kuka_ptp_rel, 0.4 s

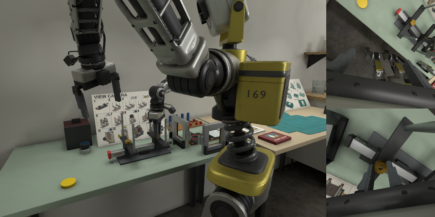R joints 92 25 -115 105 -94 67 -119, 392 -77 98, 0 0 -100, -32 95 0, 27. L joints 5 130 -1 130 -45 57 27, 322 276 321, 13 -23 -97, -1 -97 23, 110. Torso joints 465. Base. Camera -161 613 450, 58 -78 -24, -80 -60 -1

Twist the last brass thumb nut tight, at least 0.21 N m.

R: PTP_REL {A1 -1.12, A2 0.11, A3 1.06, A4 -0.22, A5 -0.79, A6 1.01, A7 48.56}
R: GRIP(20.3)
L: PTP_REL {A1 -0.15, A2 -0.04, A3 -0.11, A4 0.11, A5 -0.19, A6 -0.25, A7 0.05}
SET_torso({t1 1.4})
